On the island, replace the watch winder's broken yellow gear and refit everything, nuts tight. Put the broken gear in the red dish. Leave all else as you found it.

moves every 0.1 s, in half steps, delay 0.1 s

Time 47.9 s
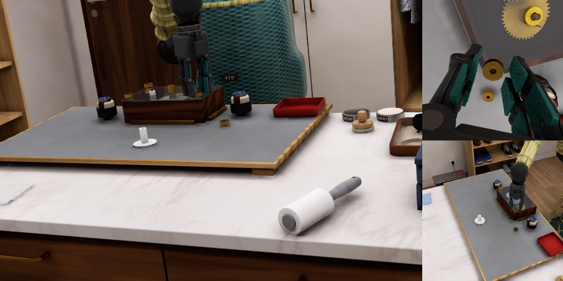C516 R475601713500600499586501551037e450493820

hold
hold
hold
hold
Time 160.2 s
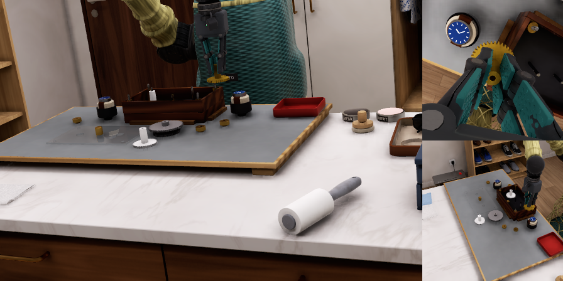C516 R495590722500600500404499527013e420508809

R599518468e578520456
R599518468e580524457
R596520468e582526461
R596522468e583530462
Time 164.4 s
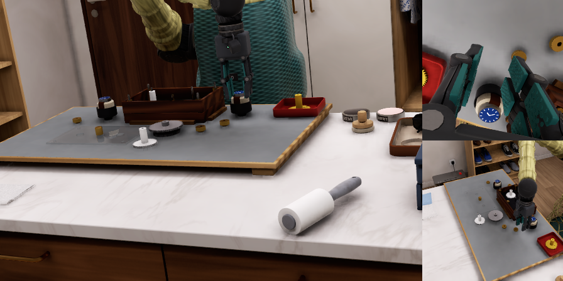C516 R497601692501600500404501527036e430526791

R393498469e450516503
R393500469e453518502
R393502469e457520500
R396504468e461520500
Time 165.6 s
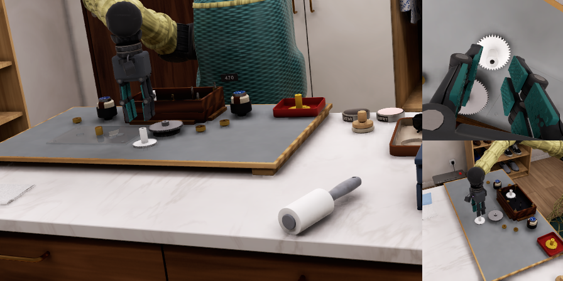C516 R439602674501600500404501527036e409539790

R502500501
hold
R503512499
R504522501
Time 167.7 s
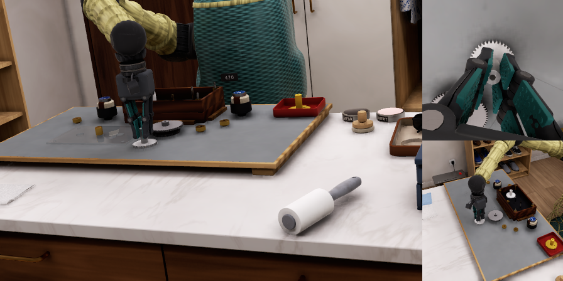C516 R440613674500600500404500527012e408542789

R500482500
R502464504
R513454521
R523454537
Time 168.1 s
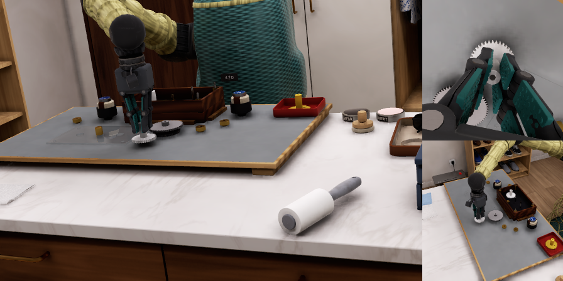C516 R441607676500600500404500527012e408538791

R533456558e478450540
R543460575e472446549
R548464583e474444553
R548468586e480448551
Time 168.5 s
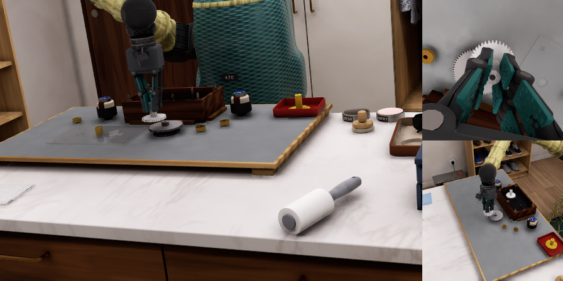C516 R449599691499600499404500526012e403526801

R548472586e483450551
R548474586e484454549
R550474587e488456547
R551476585501500498500e490458547
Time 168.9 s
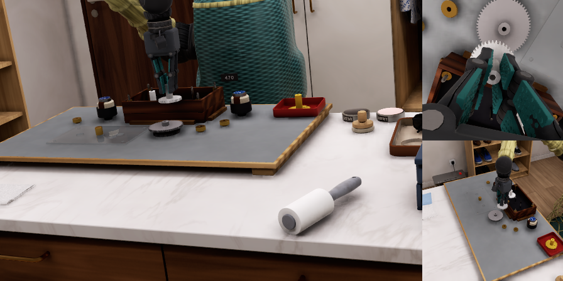C516 R459593710499600499404500527012e399515812

R552480588e493460546
R548484583e494466542
R537490566e497476529
R527496545
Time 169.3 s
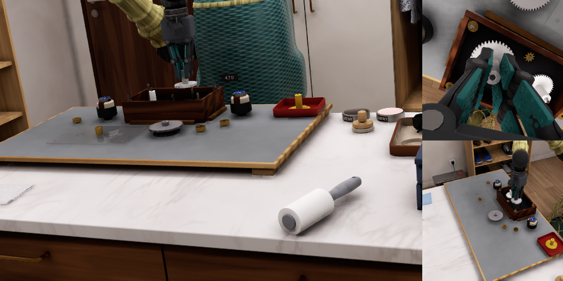C516 R469589728500600499404500526012e398507822

R514500522
R506500506
hold
hold
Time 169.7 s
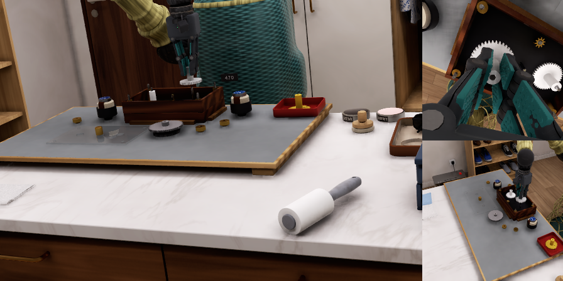C516 R471589730500600500404500527012e398506823

R502508501500498500500
R502516501
R500520500
R500520500
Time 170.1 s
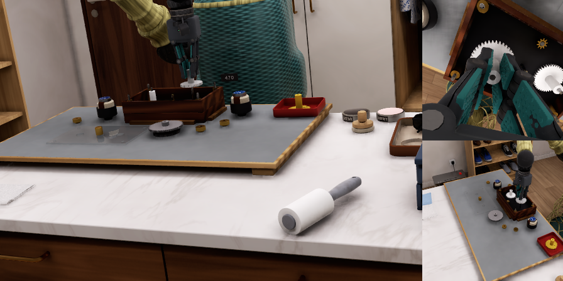C516 R471592731500600500403500526012e398507822

R500514500
R500508500
R500504500
hold
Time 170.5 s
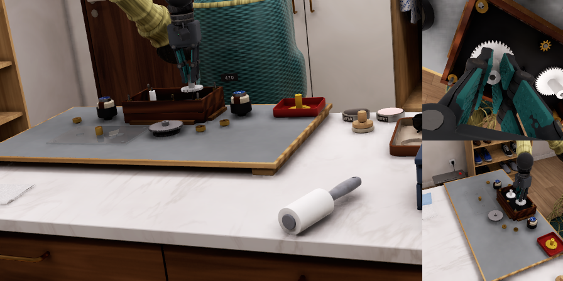C516 R471595731500600500403500526012e398508821

hold
R500512500
R500528500e495512489
R501538498e495516487
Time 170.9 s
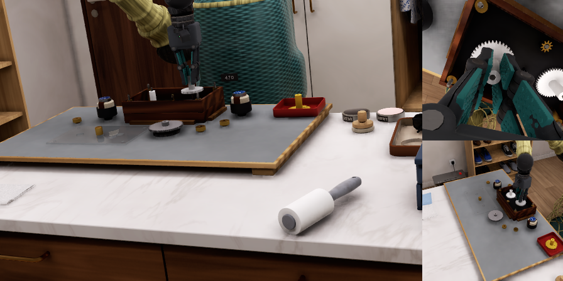C516 R471598731500600500403500526012e398509820

R500538500e496514488
R500532500
R500526500
R500516500
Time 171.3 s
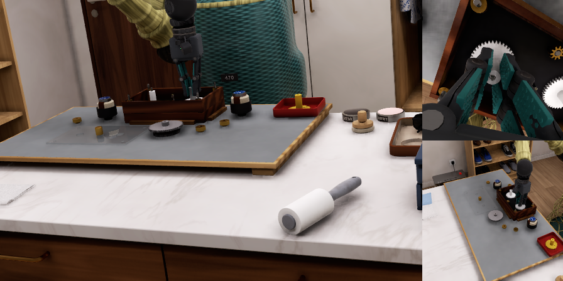C516 R471605731500600500403500526012e397511818

R500508500
R500504500
hold
hold
R500504500500498500518
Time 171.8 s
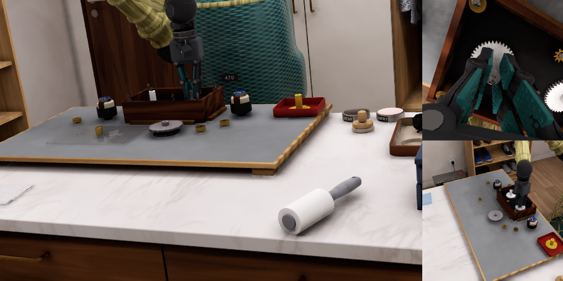C516 R471606731500600500403500526012e397511818

hold
hold
hold
hold
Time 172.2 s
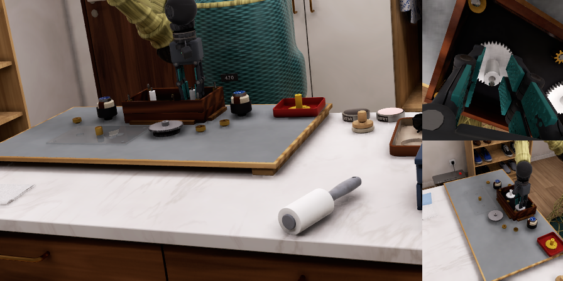C516 R471607731500600500403500525030e397512818

hold
R500476500
R500454500500502500506
R499444497e501488513
R496450488e500494507
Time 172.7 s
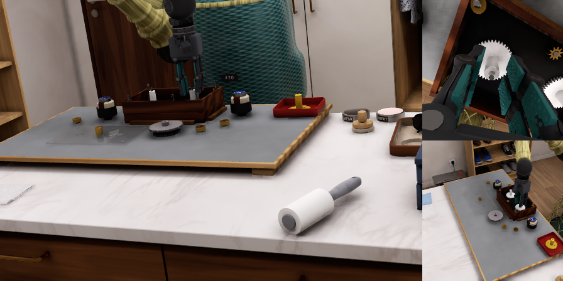C516 R471600731500600500403500526035e398509820

R479472459e502508489
R465494433e505524472
R455516417e506536456
R451526409e507542450
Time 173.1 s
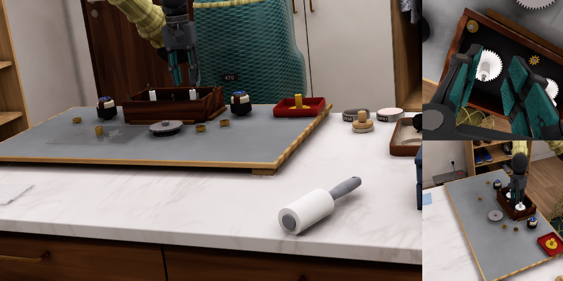C516 R466595720500600500403500526036e398514815

R449532408499502502500e510548449
R452536410e513550448
R463530427e511542459
R473522450
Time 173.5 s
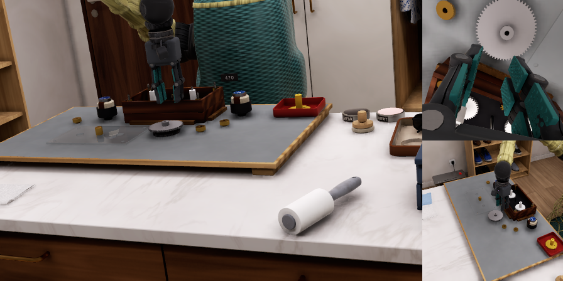C516 R455602700500600501404500527036e401524804

R487510477
R497502493
hold
R500500500
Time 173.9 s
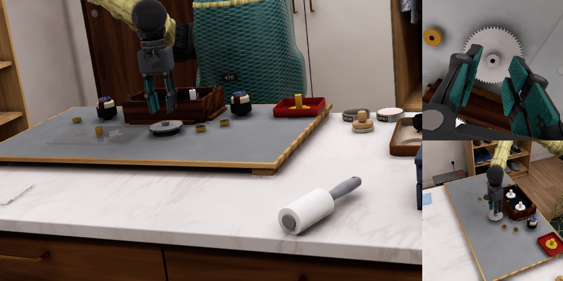C516 R452604695500600500404500527036e402526802

R500502500
R500512500
R501522498
R501536498
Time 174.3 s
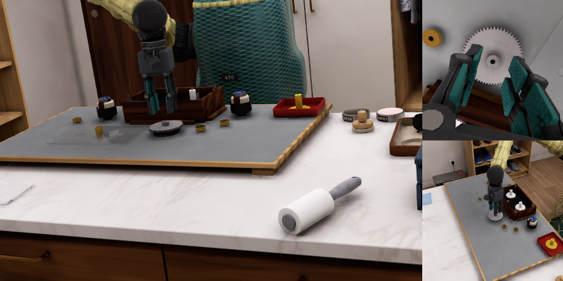C516 R452606695500600500404500527036e402527801

R500540500
R502526501
R502510501
hold
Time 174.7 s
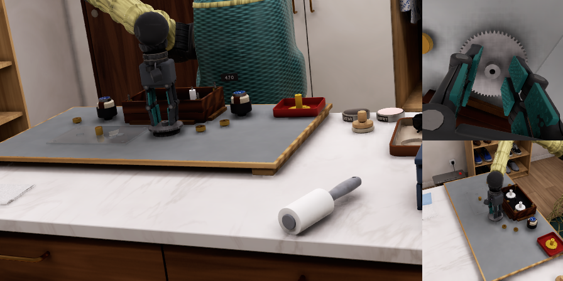C516 R452613695500600500404500527036e402528800

hold
R500498500500500500464
R500498500
hold
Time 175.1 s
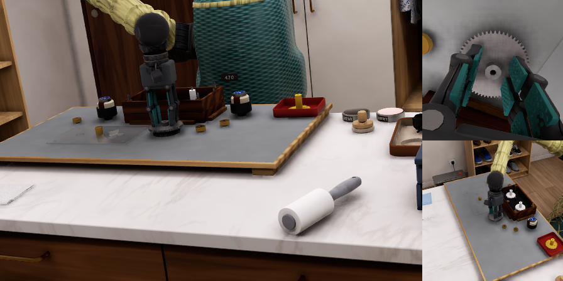C516 R452613695500600500404500527020e402528800

R500500500
hold
hold
R500478500e497498505
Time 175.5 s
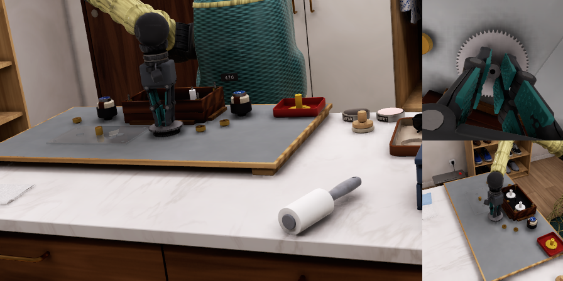C516 R452613695500600500404500527015e402528800

R501454503e498488511
R503430517e497472522
R507420536e493458536
R507430565e480450554
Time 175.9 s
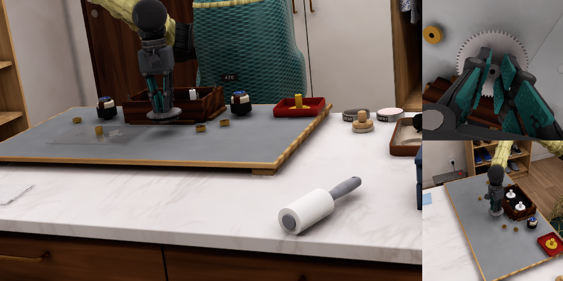C516 R453600699500600500404500526015e400523805

R507444587e468450565
R509460600e462454571
R511476606e461458572
R512494607e461466568
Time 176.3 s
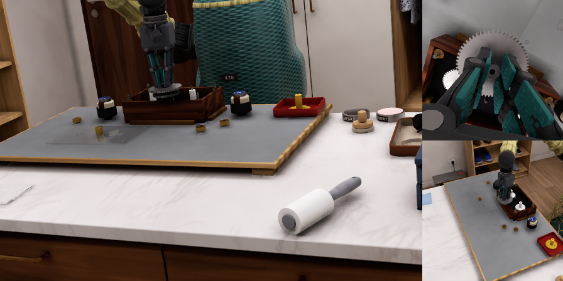C516 R455591720499600499404500526015e393512821

R513506603e463474562
R509518576
R505526547
R502522518
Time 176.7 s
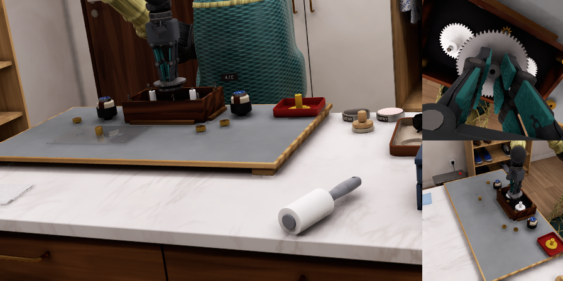C516 R456594737500600499404500526015e387508830

hold
hold
R502498501
hold
hold
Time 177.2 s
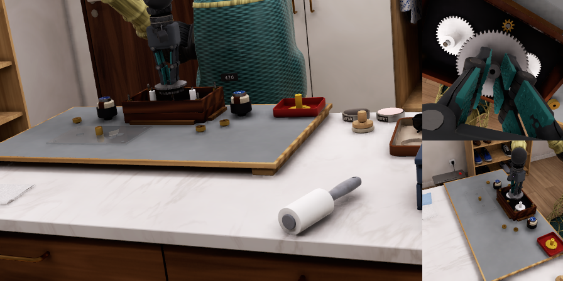C516 R456595737500600500404500526015e387508830

R502508501500502500500
R502516501
R502520501
R502518501
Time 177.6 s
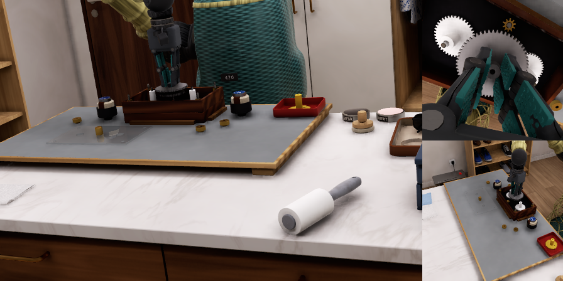C516 R456598737500600500404500527015e387508830

R502514501
R500508500
R500504500
hold
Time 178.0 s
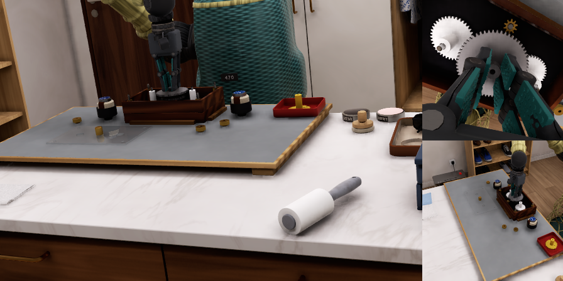C516 R456600737500600500404500527015e387509829

hold
R502512501e493510496
R502524501
R502524501
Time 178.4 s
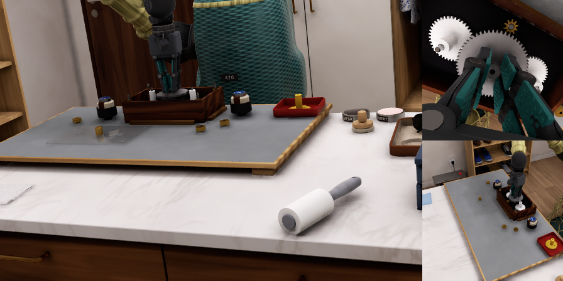C516 R456603737500600500404500527015e386510828

R502516501
R502510501
R502506501
hold
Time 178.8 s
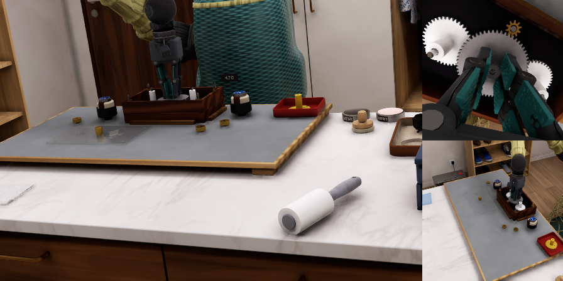C516 R456605737500600500404500527015e386511827

hold
R502504501500502500515
hold
hold
hold
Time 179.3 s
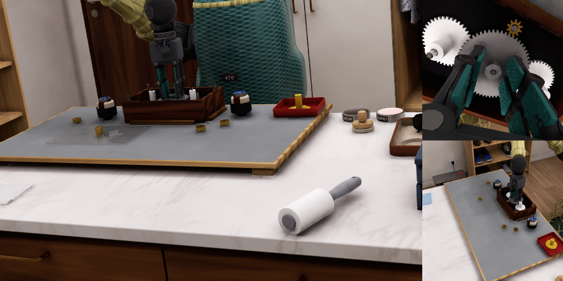C516 R457606737500600500404500528030e386511827

hold
R500498500
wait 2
R500482500
R497464498500500500506
R477462487e488502511
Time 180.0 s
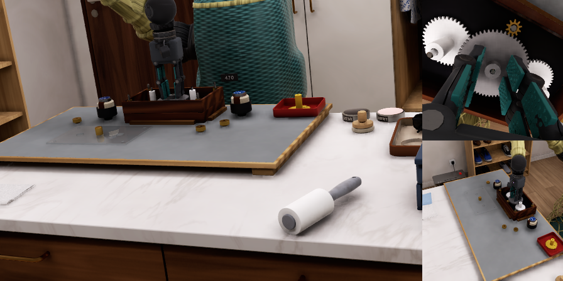C516 R456603737500600500404500528030e387510829

R455474474
R429490459501498498500
R413498451
R408504447e470532492
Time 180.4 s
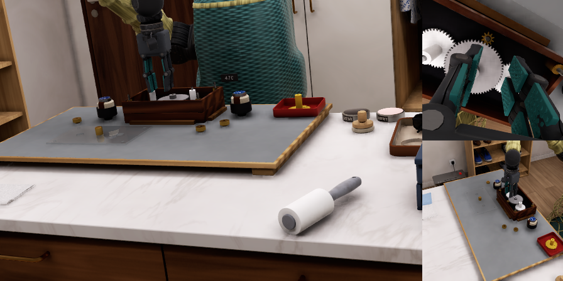C516 R444598730501600500404500527036e381514829

R408510447499500502500e472534488
R408516447e478534485
R409518448e480534484
R409522448e483534482
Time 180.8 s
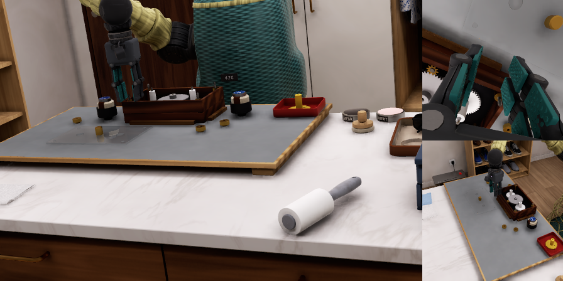C516 R424601718501600500404500527036e376522826

R413528451e486536478
R435528461e491532482
R459524475e495522487
R483514489
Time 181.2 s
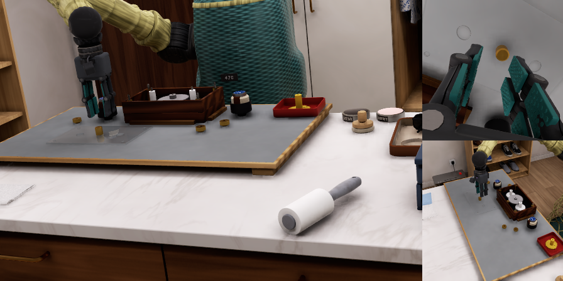C516 R407607709501600500404501527036e373529822

R497504498
hold
hold
hold
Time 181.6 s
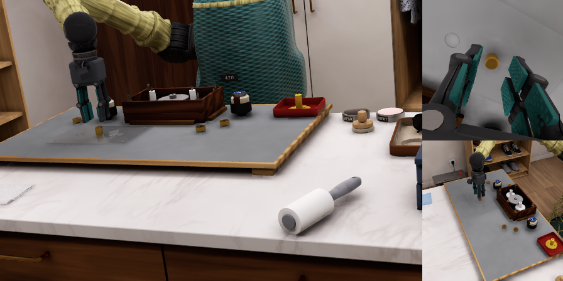C516 R406608708500600500404500527036e373529821

hold
R503498499
hold
hold
R502498501
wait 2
R500512500
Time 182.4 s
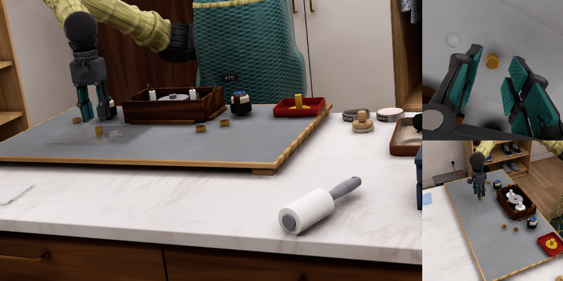C516 R406608708500600500404500527036e373529821

R500524500
R502538501
R502544501
R500532500
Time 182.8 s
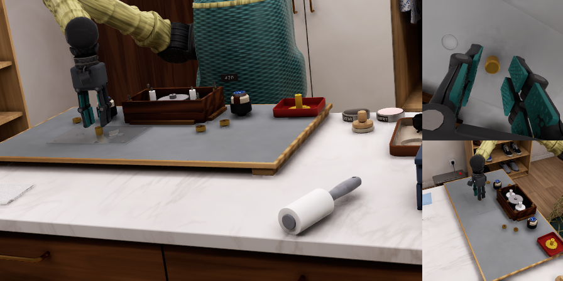C516 R406614708500600500404500527036e373531820

R501512498
hold
hold
R502500501500498500464
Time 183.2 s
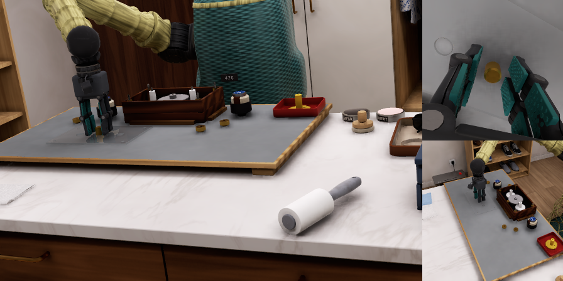C516 R406617708500600500404500527036e373531820

R500500500e494506501
R500498500500500500500
hold
hold
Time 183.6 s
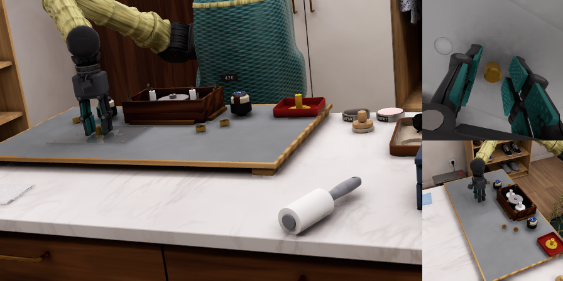C516 R406617708500600500404500527030e372532820

hold
hold
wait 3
R502482501
R502460501
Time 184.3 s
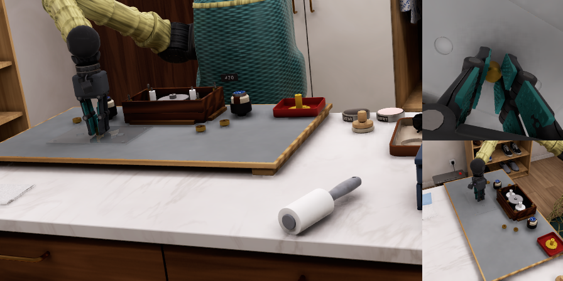C516 R406617708500600500404500526017e372532820

R511432505e508476513
R524418514e510468517
R542420524e514460522
R560432533e517460521
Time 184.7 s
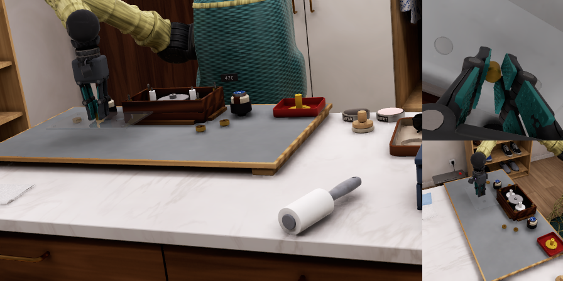C516 R409602710500600500404500527017e375525824

R574448540e517462521
R579462544e518464520
R582474546e518468517
R586482548e519470515
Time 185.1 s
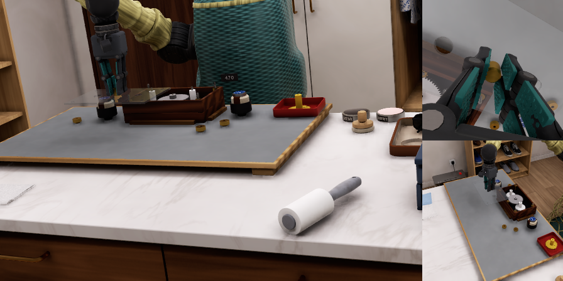C516 R426592719500600500404500527017e379516829

R586490548e520472513
R586496548e520474509
R584502547e523476506
R581506545e524478504
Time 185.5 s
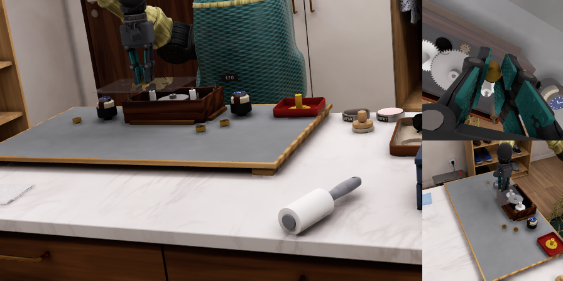C516 R444591730499600500404500527017e384510831

R563508535e519486501
R542508524
R519506511
hold
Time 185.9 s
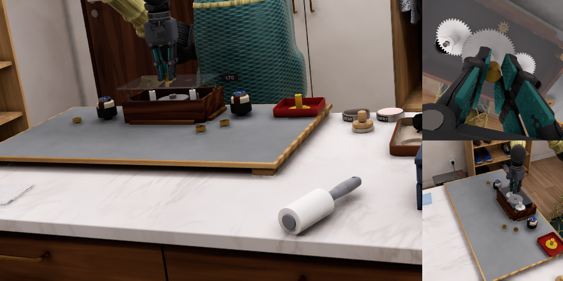C516 R456593737499600500404500526017e387508831

hold
hold
R502506501
R502514501
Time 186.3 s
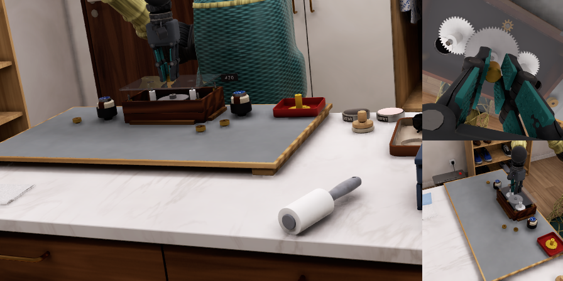C516 R456593737500600500404500527017e387508831

R502522501
R500526500
R500524500
R502518501
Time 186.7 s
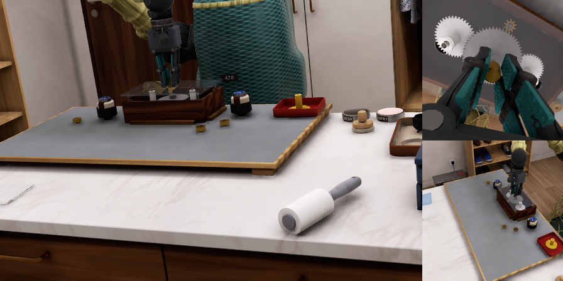C516 R456599737500600500404500527017e387509829

R502512501e493508496
R500506500
R500502500
hold
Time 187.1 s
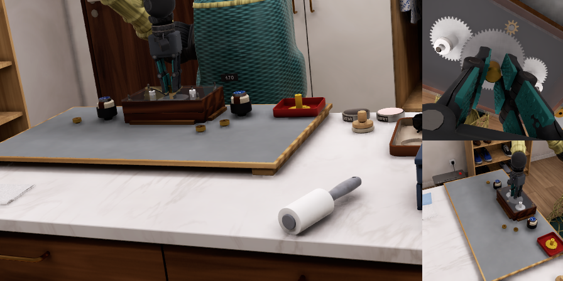C516 R456601737500600500404500527017e386510829

hold
R502502501500500500513
hold
hold
R500500500
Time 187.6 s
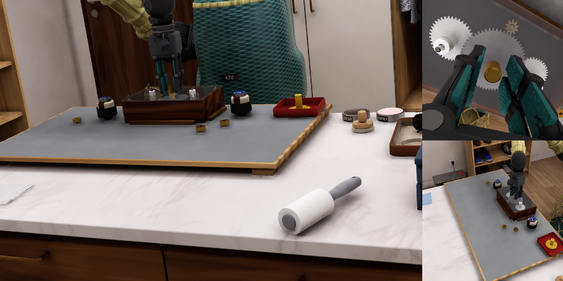C516 R456601737500600500404500527030e386510829

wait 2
R500482500500482500500
R500464500500460500508
R493458507500444500500e473516508
R484462516500432500500e459524514
